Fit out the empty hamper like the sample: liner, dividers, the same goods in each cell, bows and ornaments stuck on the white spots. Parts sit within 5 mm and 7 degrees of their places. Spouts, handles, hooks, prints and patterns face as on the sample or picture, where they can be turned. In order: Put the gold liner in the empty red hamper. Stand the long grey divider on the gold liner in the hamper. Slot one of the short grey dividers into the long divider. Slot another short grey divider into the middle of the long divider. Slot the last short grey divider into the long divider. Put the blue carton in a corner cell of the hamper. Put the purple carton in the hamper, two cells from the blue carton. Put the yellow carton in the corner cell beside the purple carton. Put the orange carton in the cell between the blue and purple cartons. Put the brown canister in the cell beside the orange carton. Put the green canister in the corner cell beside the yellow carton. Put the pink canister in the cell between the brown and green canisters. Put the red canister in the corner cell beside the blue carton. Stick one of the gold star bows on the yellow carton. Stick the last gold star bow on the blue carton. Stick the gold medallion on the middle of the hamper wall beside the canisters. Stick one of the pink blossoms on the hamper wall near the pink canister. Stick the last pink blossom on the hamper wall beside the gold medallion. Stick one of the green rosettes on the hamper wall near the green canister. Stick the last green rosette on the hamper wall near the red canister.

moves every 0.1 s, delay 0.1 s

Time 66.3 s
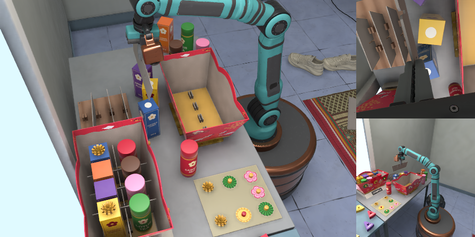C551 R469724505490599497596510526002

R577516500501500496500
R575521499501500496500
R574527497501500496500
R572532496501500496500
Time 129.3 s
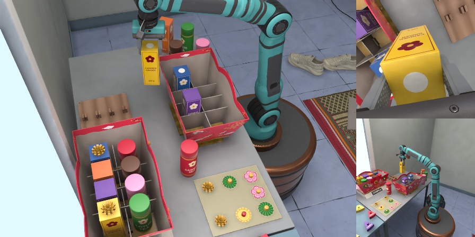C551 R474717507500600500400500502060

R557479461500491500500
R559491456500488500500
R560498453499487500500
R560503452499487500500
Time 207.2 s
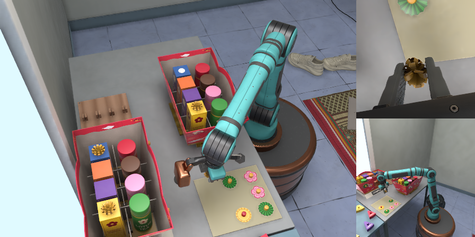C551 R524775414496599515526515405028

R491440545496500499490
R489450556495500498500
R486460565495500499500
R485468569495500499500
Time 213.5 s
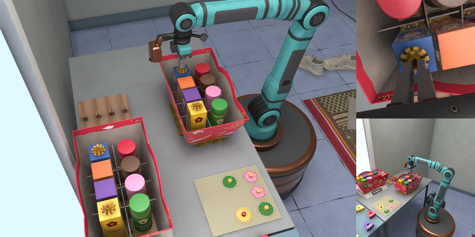C551 R501753526500600500526500404006

R501504500
R501503500
hold
hold
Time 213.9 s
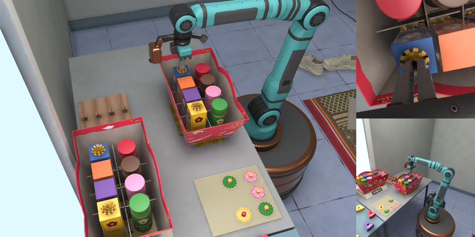C551 R501754526500600500526500404006

R501493500
R502484498
R505472488
R510465474500499499500
R516467456500496498500
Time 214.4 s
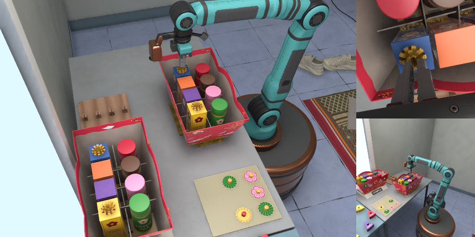C551 R502748523500600500527500404006

R521474442500491496500
R524484433499482493500
R526491429498473490500
R527497427496464489500
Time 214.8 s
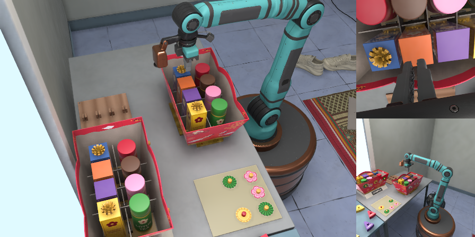C551 R508741504506600501541498409006

R527501427495457488500
R527504427492454487500
R526507427491453487523
R526510427489453487500
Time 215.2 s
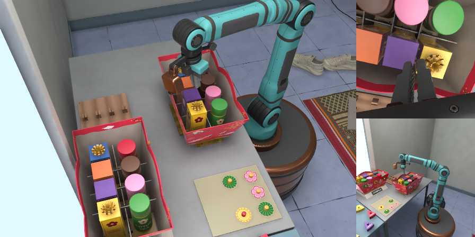C551 R516742481518598501577486437010

R526512427488453487500
R526514428486453487500
R525515428485454487500
R524518429483455487500
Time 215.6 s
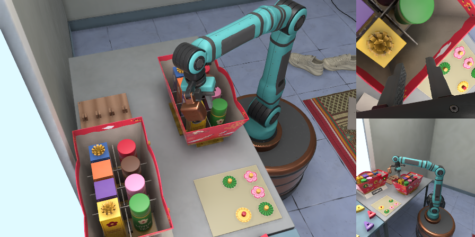C551 R523746458531595501594469485029

R524519429482455487500
R524521430480456487500
R524523430479456487500
R523525431477457487500
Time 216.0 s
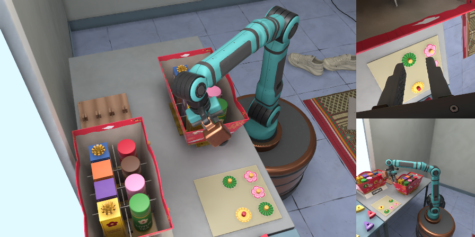C551 R530752436543590501584460536029

R523527432476458487500
R523529433475459487500
R524531435474460487500
R524534437472461487500
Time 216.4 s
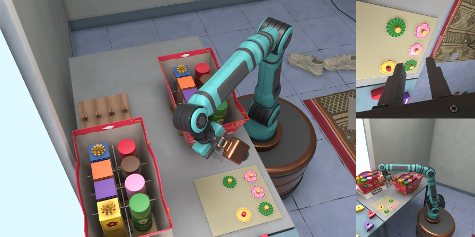C551 R537761414555584501552465578029

R524537439471462487500
R524540442472465488500
R525545447475470489500
R526550455480478491500
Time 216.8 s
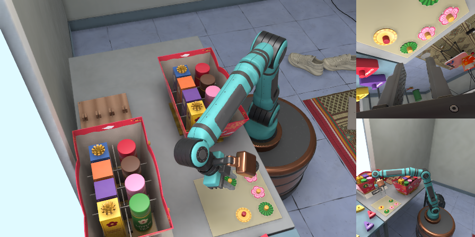C551 R545774395565576501513488598029

R526552464486485493500
R522545477492492496500
R517535488
R510521496
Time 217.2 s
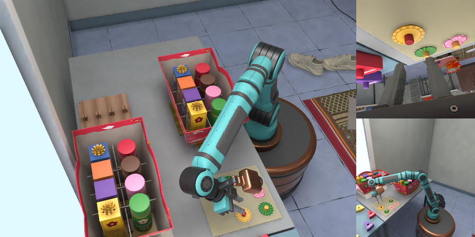C551 R552789386569572501499500600029

hold
hold
hold
hold
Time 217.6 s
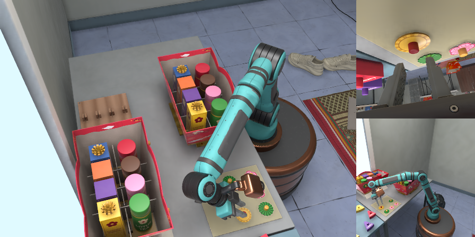C551 R553792385569572500500500600029

hold
hold
R500498502
R499498502
hold
R499498502
R500498502
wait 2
R503505502500500500495
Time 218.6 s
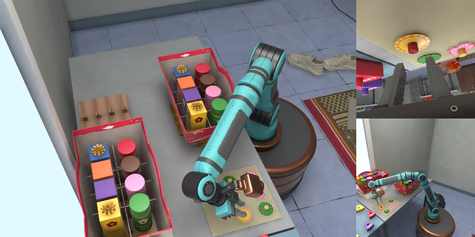C551 R553792385569572500500500600029

R506512502
R509518502
R509518501
R507513501
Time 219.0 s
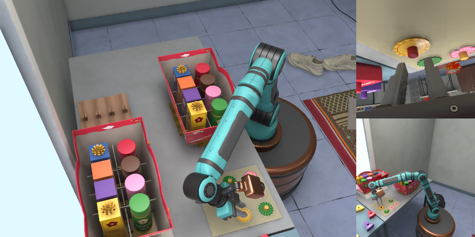C551 R555796386569572500500500600024

hold
R501502501
R500500501500500500489
hold
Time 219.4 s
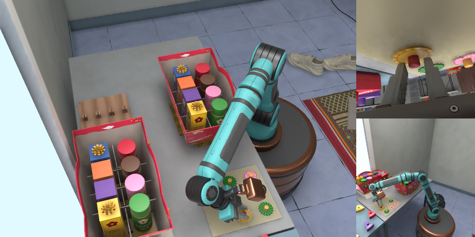C551 R556798386569572500500500600024

hold
R500498502500500500497
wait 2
R500491502
R502482503
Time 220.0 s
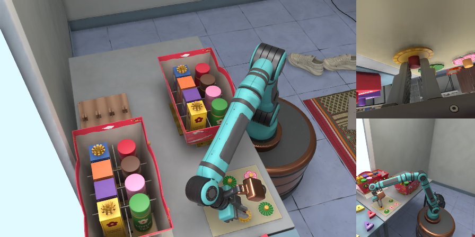C551 R556798386569572501500499600015

R507469511499499500500
R515460522
R522454534497497500500
R528452544496496500500
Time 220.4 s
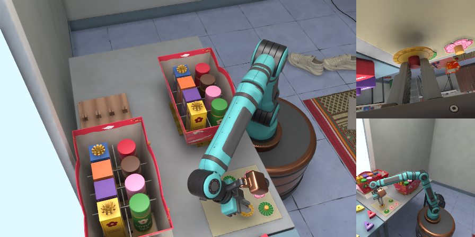C551 R559788390569572501499501600015

R530454550495495500500
R530457555495495500500
R529461558494494500500
R527465561494494500500
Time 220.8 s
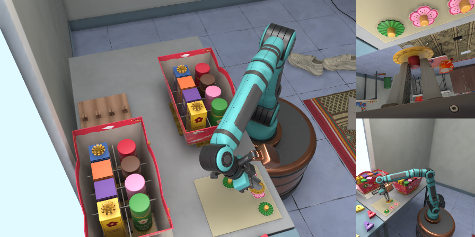C551 R569775406569572500493506600015

R525469564494493500500
R522473567494494501500
R518478569493495505500
R514483570491497511500
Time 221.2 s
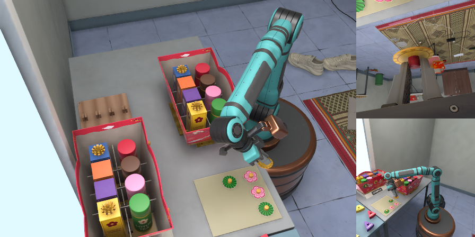C551 R576766426568573499487513598015

R509490570489499521500
R503495569487502530500
R498499568485503537500
R494502568484504540500
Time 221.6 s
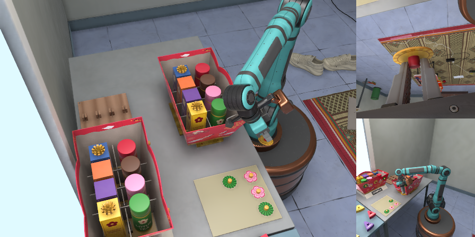C551 R578764448547588489483522596015

R490504568485504542500
R487506567486504542500
R484507568487505543500
R481509568487505544500
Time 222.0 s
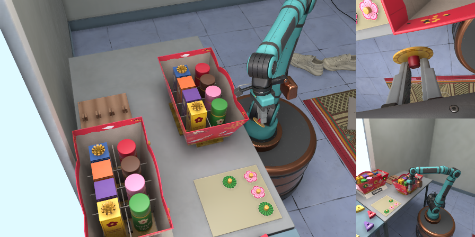C551 R575766469504596473476527593015

R480510569487507545500
R478511570487508545500
R477512569487510544500
R476513569487511543500
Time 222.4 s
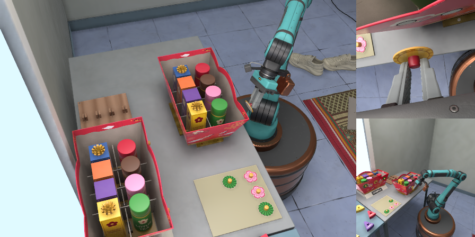C551 R568770490457582462470526592015

R476514565489510537500
R476515561490509530500
R478513547494506520500
R481511530
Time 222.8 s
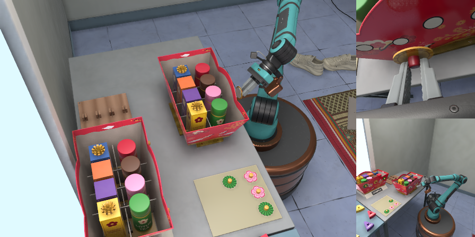C551 R561774510428557460469526592015

R486507514499502505500
hold
hold
hold
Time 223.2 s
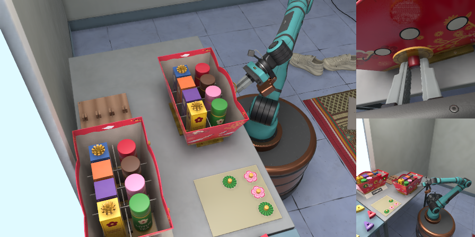C551 R557776514425553460470526592015

hold
R500500499
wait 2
R500500498
R500501497
hold
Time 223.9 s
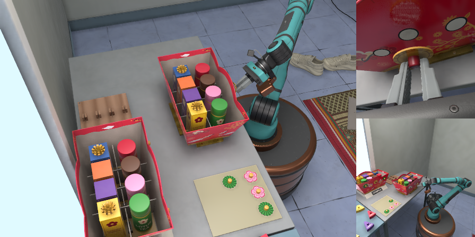C551 R557776514425553461470525592015

hold
hold
R497499498
R494499497
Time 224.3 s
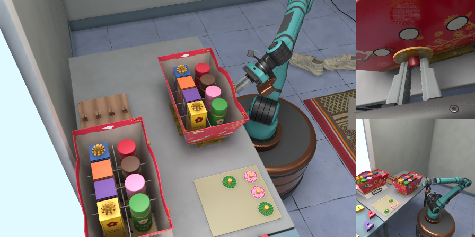C551 R557777514425553461470525592015

R491498495
R489498495
R488497495
R488497496
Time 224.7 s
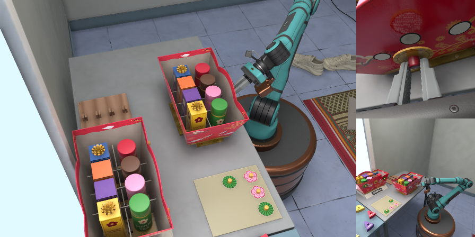C551 R554776513425553461470525592015

R488497496
R488497496
R488497496
R489497496
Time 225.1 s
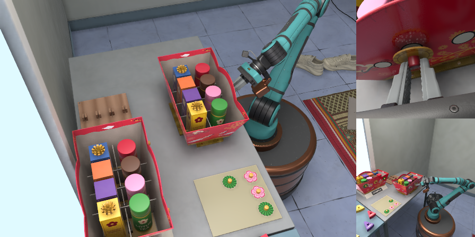C551 R550775512425553461470525592015

hold
hold
hold
hold
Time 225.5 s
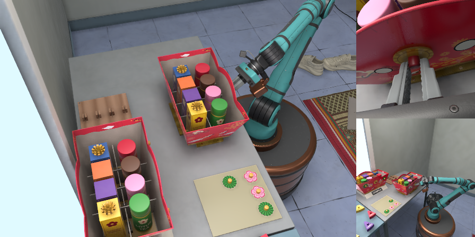C551 R549775511425553461470525592015

R498500499500500500511
hold
hold
hold
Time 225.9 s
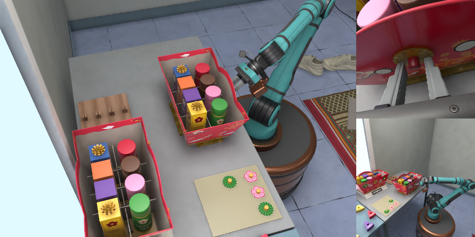C551 R548775511425553461470526592026

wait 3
R507498502
R514497504
R521496502
R523496499
